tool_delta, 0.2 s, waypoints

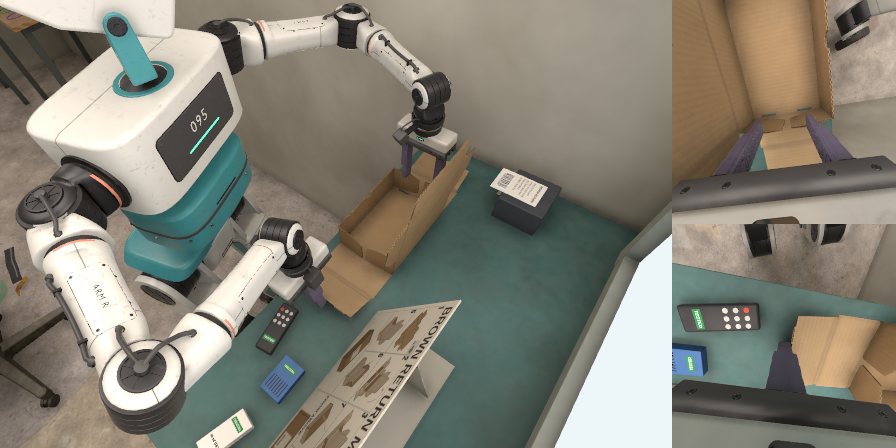R -95 802 370, 15 99 -1, 61 -8 79, 0. L 163 743 666, 3 100 -1, -76 2 65, 75. Base. Camera 826, -6 81 59, 100 7 0

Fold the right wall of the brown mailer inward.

R491537446487500500521 L500500514497501501501 B500500500
